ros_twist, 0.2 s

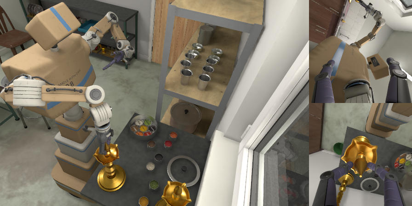R 449 -267 320, 0 0 -100, -23 97 0, 34, tips 0 -26 146, 0 24 146. L 181 237 407, -7 -97 21, 51 15 85, 126, tips 0 75 146, 0 -74 147. Base. Camera 780 -674 1119, -21 68 -70, 93 36 7

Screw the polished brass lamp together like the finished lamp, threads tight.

right_twist: {linear: {x: 0.002, y: 0.003, z: 0.001}, angular: {x: 0.00, y: 0.01, z: 2.10}}
right_gripper: {position: 0.030}
right_thumb: {thumb_x: 0.000, thumb_y: 0.000, thumb_z: 0.000}
right_index: {index_x: 0.000, index_y: -0.005, index_z: -0.002}
left_twist: {linear: {x: 0.000, y: 0.000, z: 0.000}, angular: {x: 0.00, y: 0.00, z: 0.00}}
left_gripper: {position: 0.126}
left_thumb: {thumb_x: 0.000, thumb_y: 0.000, thumb_z: 0.000}
left_index: {index_x: 0.000, index_y: 0.000, index_z: 0.000}
cmd_vel: {linear: {x: 0.000, y: 0.000}, angular: {z: 0.00}}
